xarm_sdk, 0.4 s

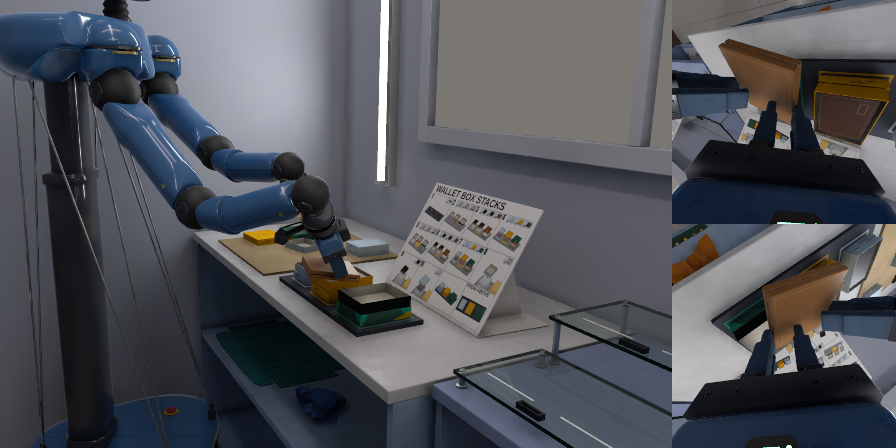R 602 -444 136, 26 55 -79, -27 83 49, 28. L 586 -360 141, 42 -34 -84, -4 92 -40, 23. Base. Camera 547 -1752 513, 4 98 -21, 100 -4 1
right.set_servo_cartesian([601.8, -443.6, 136.3, 148.3, 21.7, -174.6])
right.set_gripper_position(257)
left.set_servo_cartesian([585.7, -359.7, 141.4, -154.8, 21.9, -167.5])
left.set_gripper_position(209)
base.move(0.0, 0.0, 0.0)

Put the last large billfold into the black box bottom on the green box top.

right.set_servo_cartesian([601.1, -440.5, 132.4, 147.4, 21.6, -174.7])
right.set_gripper_position(236)
left.set_servo_cartesian([584.6, -366.6, 140.9, -153.2, 21.9, -167.2])
left.set_gripper_position(188)
base.move(0.0, -0.1, 0.0)
